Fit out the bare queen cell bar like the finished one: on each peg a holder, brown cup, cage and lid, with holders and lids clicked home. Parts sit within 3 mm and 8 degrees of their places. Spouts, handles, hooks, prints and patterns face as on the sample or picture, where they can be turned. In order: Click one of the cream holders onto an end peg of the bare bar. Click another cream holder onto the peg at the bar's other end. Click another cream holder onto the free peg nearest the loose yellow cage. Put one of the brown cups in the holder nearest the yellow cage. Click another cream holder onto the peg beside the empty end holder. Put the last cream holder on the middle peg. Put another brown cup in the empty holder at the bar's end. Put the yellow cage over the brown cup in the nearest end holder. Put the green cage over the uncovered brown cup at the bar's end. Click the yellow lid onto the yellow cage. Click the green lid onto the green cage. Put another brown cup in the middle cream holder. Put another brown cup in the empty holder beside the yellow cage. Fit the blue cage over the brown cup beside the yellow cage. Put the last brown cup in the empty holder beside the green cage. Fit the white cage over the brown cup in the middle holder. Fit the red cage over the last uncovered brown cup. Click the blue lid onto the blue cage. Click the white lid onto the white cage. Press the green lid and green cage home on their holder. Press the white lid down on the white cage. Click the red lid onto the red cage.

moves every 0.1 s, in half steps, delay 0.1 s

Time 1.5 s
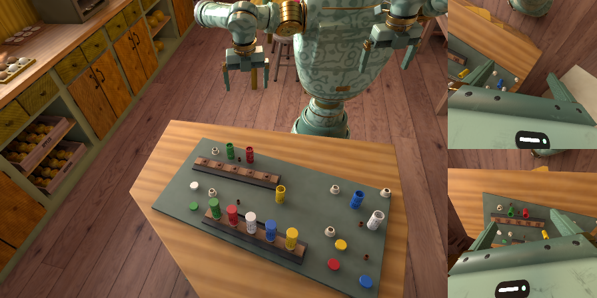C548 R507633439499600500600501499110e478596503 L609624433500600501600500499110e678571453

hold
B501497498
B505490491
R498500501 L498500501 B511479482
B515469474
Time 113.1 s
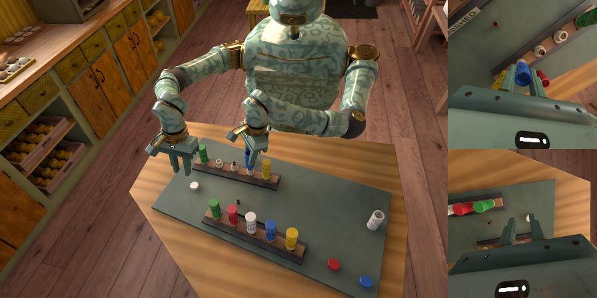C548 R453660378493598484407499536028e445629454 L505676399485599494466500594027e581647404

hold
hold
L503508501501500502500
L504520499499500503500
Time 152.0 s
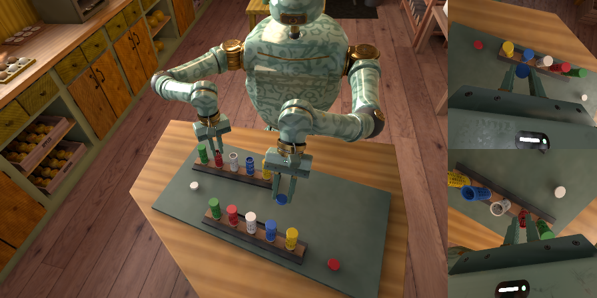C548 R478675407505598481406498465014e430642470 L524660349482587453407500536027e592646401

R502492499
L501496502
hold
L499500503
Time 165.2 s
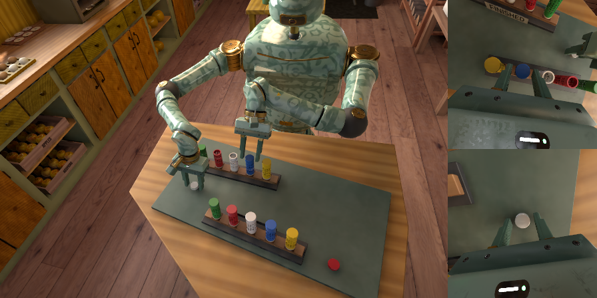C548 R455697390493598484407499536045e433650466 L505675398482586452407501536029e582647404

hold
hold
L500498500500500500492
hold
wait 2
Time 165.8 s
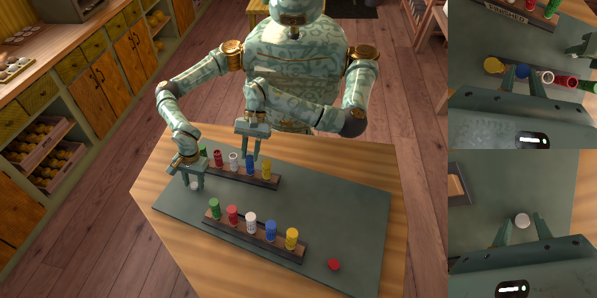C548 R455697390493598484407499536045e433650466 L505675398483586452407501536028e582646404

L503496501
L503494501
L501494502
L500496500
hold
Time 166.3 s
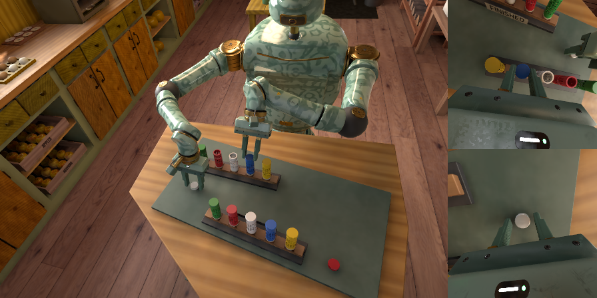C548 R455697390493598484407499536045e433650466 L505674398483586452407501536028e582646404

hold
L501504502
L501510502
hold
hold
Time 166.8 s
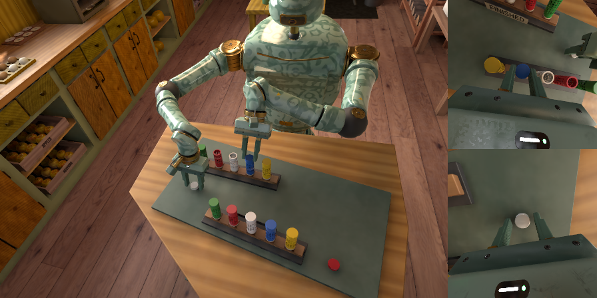C548 R455697390493598484407499536045e433650466 L505675398482586452407501536028e582647404

hold
L501488502
L501476502
L501468502
L501472502e496486501
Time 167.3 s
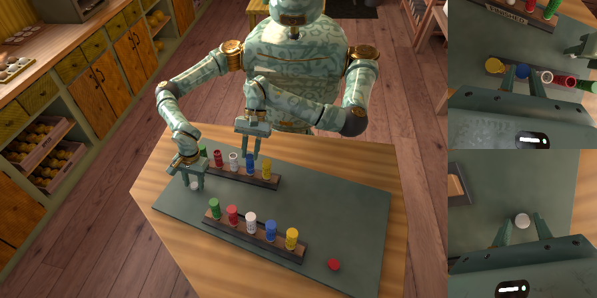C548 R455697390493598484407499536045e433650466 L505672398483586452407501536028e582643404

hold
L500500500
L500512500
L501518502
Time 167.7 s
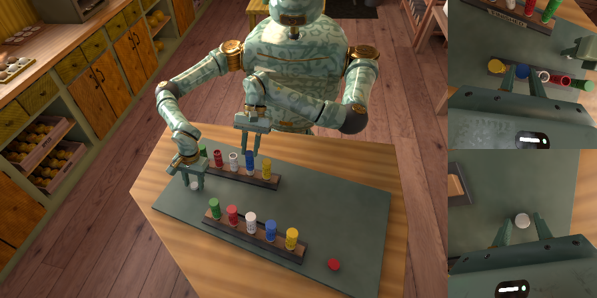C548 R455697390493598484407499536045e433650466 L505670398483586452407501536028e581643404

L502524499
L502528499
L500526500
L500522500
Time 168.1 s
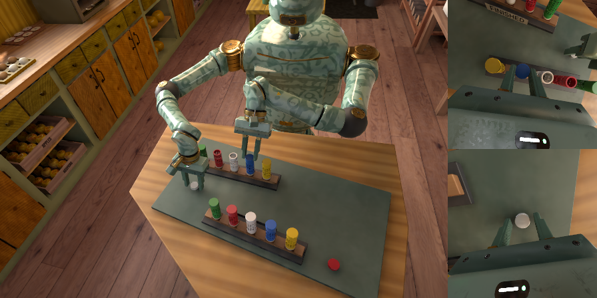C548 R455697390493598484407499536045e433650466 L505675398482586452407501536028e582647404

L500524500
hold
L500514500
L501506502
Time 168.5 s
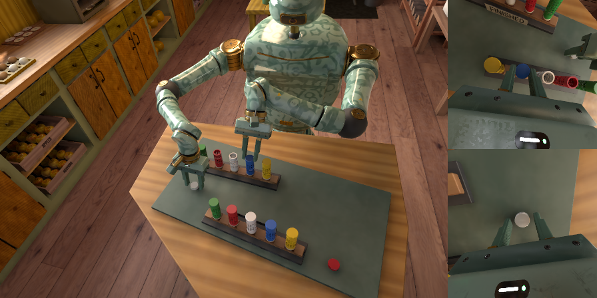C548 R455697391493598483407499536045e433650466 L505675398482585451407501536028e582648404

L501504502
hold
hold
hold
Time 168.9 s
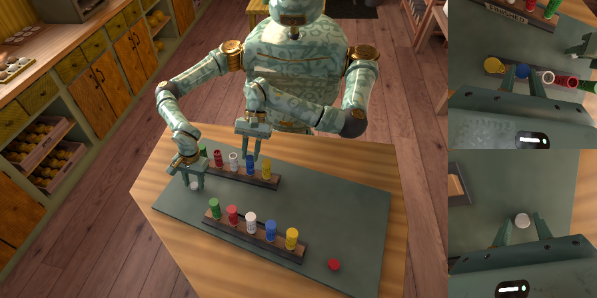C548 R455697390493598484407499536045e433650466 L505675398482586452407501536028e582647404

L501500502
L501498502
L501496502
hold
hold
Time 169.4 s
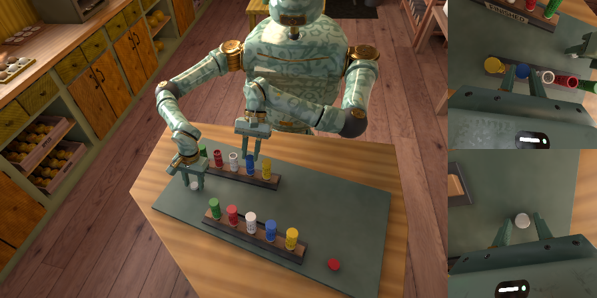C548 R455697390493598484407499536045e433650466 L505675398483586452407501536028e582646404

hold
L501484502
L501468502
L501458502
L501460502e497476503
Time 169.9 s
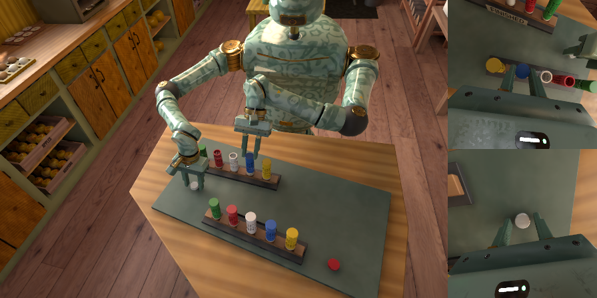C548 R455697390493598484407499536045e433650466 L505671398483586453407501536028e581642404

L500476500
L500496500
L502516499
L502526499
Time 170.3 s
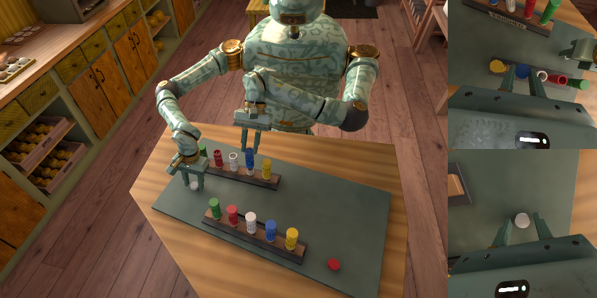C548 R455697390493598484407499536045e433650466 L505667398483586452407501536028e581641404

L501528502
L501526502
L500526500
L500524500
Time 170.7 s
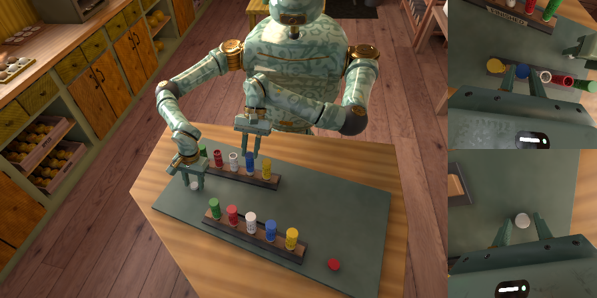C548 R455697390493598484407499536045e433650466 L505673398483586452407501536028e582646404

L501514502
L501506502
hold
hold
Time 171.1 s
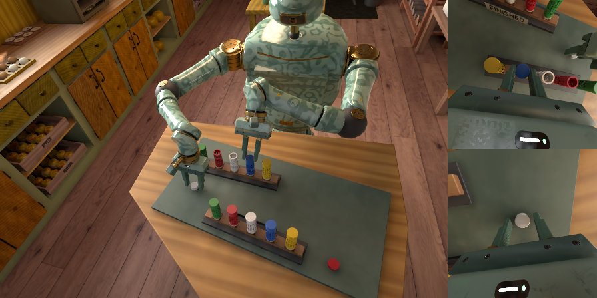C548 R455697390493598484407499536045e433650467 L505675398482586452407501536028e582647404

L501484502
L501462502
L501440502
L501434504
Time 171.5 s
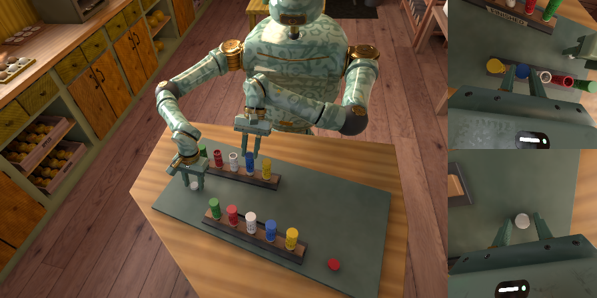C548 R455697390493598484407499536045e433650466 L505668398483586452407501536028e581641404

L501442502e495462504
L501460502
L501480502
L501492502
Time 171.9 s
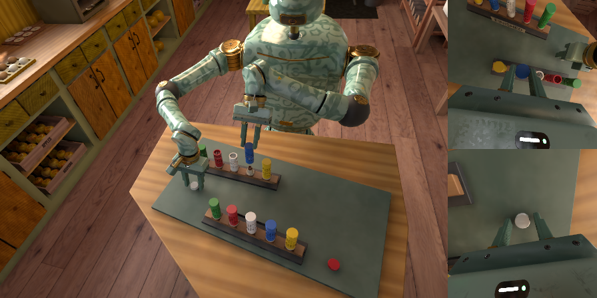C548 R455697390493598484407499536045e433650466 L505660398483586452407501536028e581635405

hold
hold
L500516500
L500534500
L502542499
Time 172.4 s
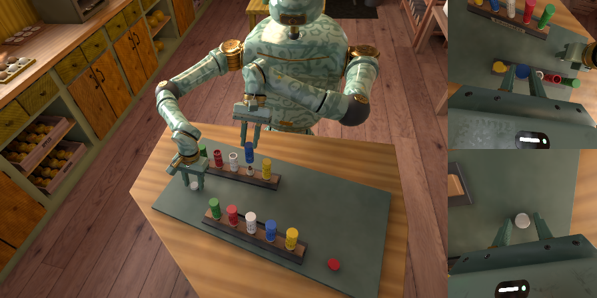C548 R455697390493598484407499536045e433650466 L505661398483586452407501536028e581636405

L503540501
L501532502
L501524502
L501518502
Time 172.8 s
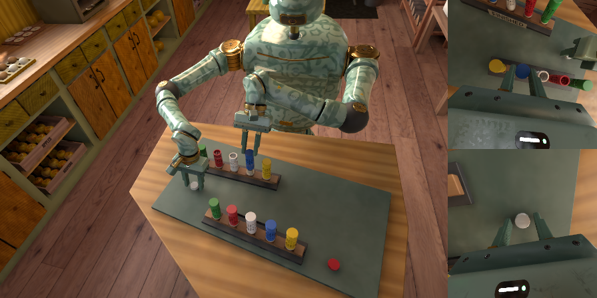C548 R455697390493598484407499536045e433650466 L505670398483586452407501536028e581643404

L502516499
L500514500
L501512502
L501506502
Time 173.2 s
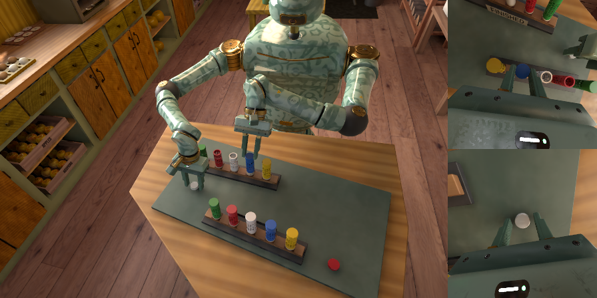C548 R455697390493598484407499536045e433650466 L505673398483586452407501536028e582645404

hold
hold
L501504502
L501508502500500500510
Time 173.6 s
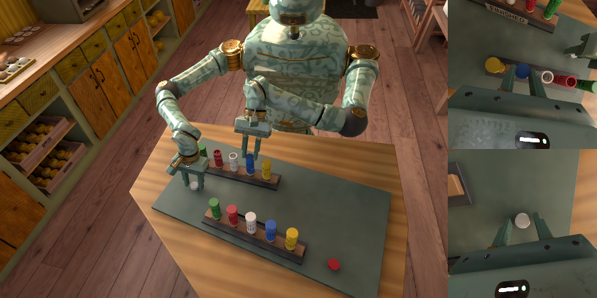C548 R455697390493598484407499536045e433650466 L505674398483586452407501536028e582646404

L500506500
L500504500
L501512502e499518503
L501522502
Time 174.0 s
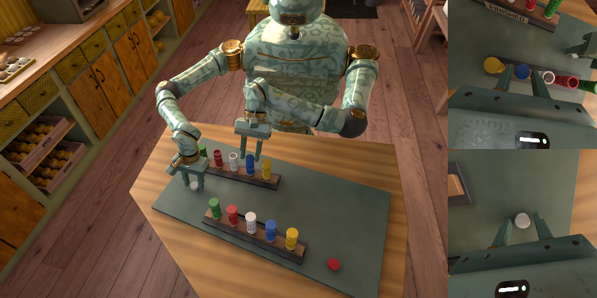C548 R455697390493598484407499536045e433650466 L505676398483586453407501536038e582648404

L501516502
hold
hold
L502498499500500500484
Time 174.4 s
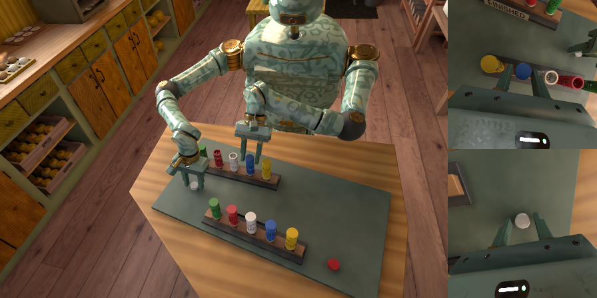C548 R455697390493598484407499536045e433650466 L505679398483586452407501536038e582650404

hold
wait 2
L501496502
L501482502498500501490
L501466502
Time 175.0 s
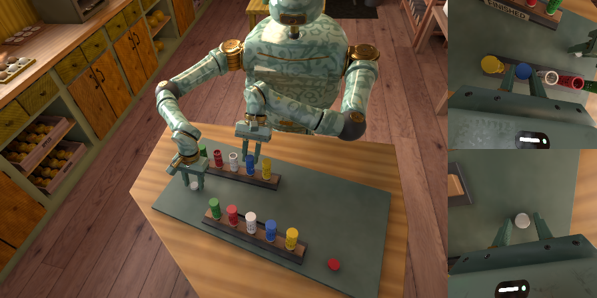C548 R455697390493598484407499536045e433650466 L506678398483586453407501536028e582649404

L501456502
L501458502
L501476502
L501496502
